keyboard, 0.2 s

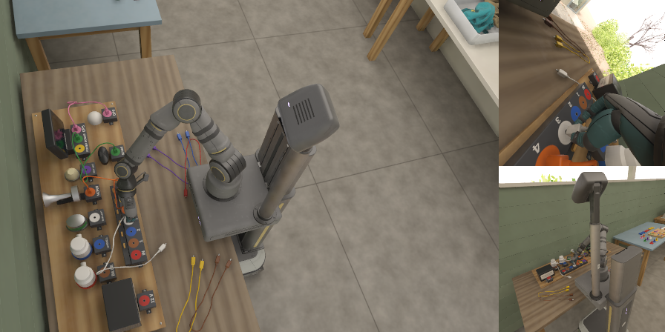R -187 1488 546, -19 98 -8, 32 -2 -95, 3, tips 9 27 104, 15 48 106, 6 38 52. Base. Camera 1556, 15 87 47, 98 -17 0

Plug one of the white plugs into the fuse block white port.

> d1 f4 w1 k2 l1 x3 thumb 1 1 -1 index 1 0 -1
